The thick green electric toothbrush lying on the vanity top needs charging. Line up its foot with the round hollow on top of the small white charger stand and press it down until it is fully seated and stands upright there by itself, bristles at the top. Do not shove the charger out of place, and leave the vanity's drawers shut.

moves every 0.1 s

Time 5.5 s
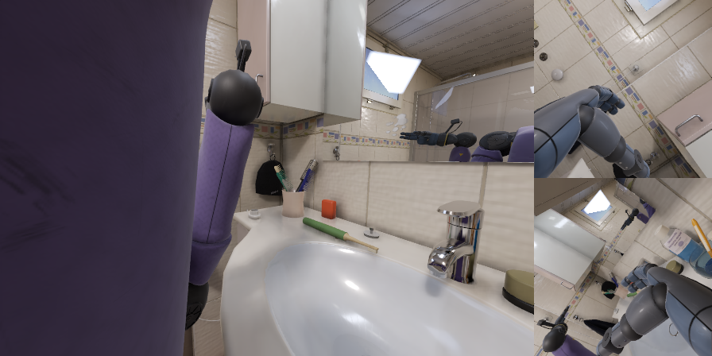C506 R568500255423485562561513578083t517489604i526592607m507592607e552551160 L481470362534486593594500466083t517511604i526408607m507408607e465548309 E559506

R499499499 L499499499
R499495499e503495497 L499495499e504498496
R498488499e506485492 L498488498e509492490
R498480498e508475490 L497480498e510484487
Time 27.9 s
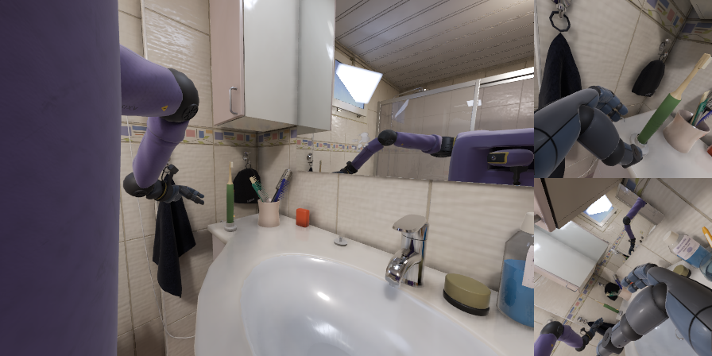C506 R565501265416485552550513585083t517489604i526592607m507592607e566547163 L438537410578553533539500408052t517494605i526426606m507426606e454470337 E552506

hold
hold
hold
hold
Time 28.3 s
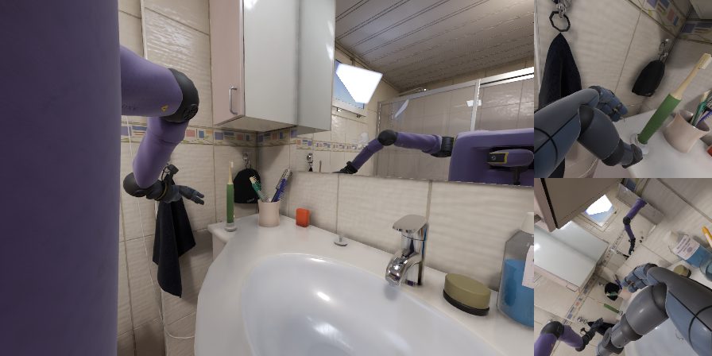C506 R565501265416485552550513585083t517489604i526592607m507592607e566547163 L438537410578553533539500408052t517494605i526426606m507426606e454470337 E552506

hold
hold
hold
hold
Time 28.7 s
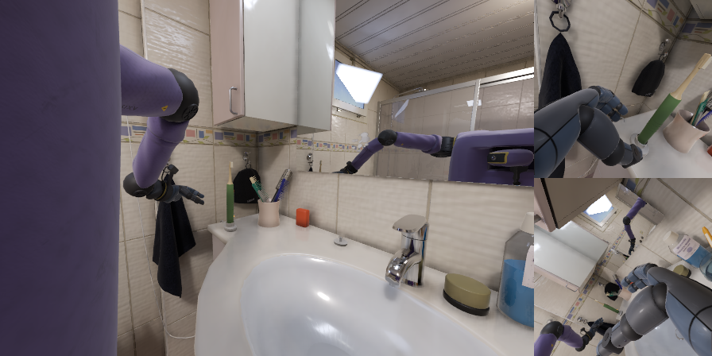C506 R565501265416485552550513585083t517489604i526592607m507592607e566547163 L438537410578553533539500408052t517494605i526426606m507426606e454470337 E552506

hold
hold
hold
hold
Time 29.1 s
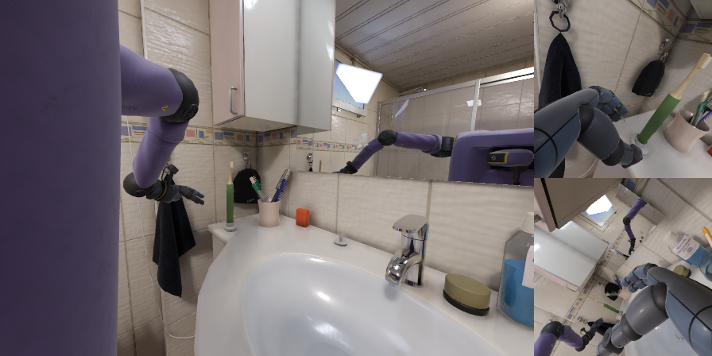C506 R565501265416485552550513585083t517489604i526592607m507592607e566547163 L438537410578553533539500408052t517494605i526426606m507426606e454470337 E552506

hold
hold
hold
hold
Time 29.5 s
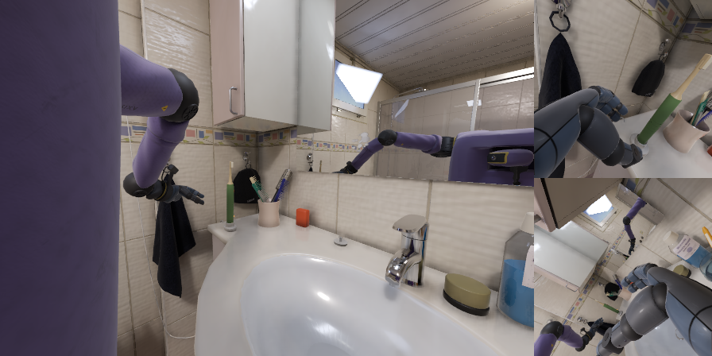C506 R565501265416485552550513585083t517489604i526592607m507592607e566547163 L438537410578553533539500408052t517494605i526426606m507426606e454470337 E552506

hold
hold
hold
hold
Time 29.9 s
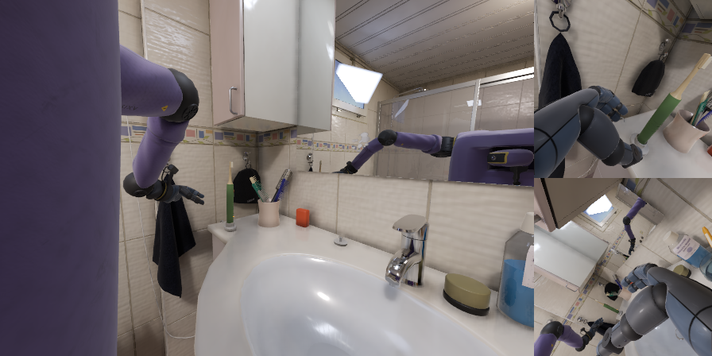C506 R565501265416485552550513585083t517489604i526592607m507592607e566547163 L438537410578553533539500408052t517494605i526426606m507426606e454470337 E552506

hold
hold
hold
hold
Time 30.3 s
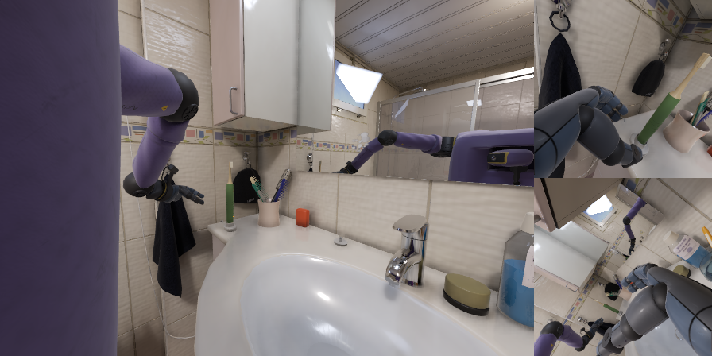C506 R565501265416485552550513585083t517489604i526592607m507592607e566547163 L438537410578553533539500408052t517494605i526426606m507426606e454470337 E552506

hold
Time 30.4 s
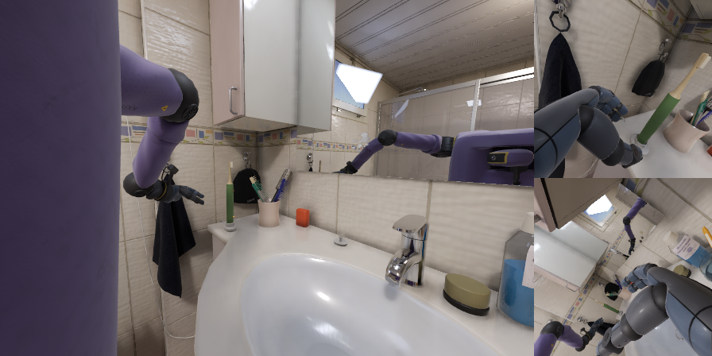C506 R565501265416485552550513585083t517489604i526592607m507592607e566547163 L438537410578553533539500408052t517494605i526426606m507426606e454470337 E552506

hold
hold
hold
hold
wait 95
done
